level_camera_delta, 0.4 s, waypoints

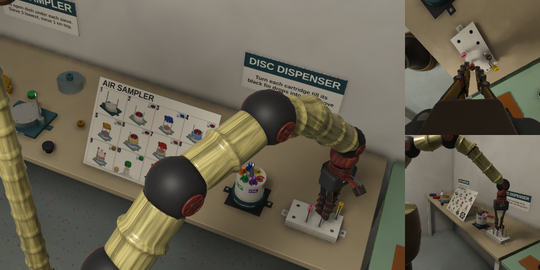R 422 1211 979, 0 100 0, 83 0 56, 14. Base. Camera 2105, 3 69 72, 100 -5 0

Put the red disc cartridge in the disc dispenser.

R500495500500500500495
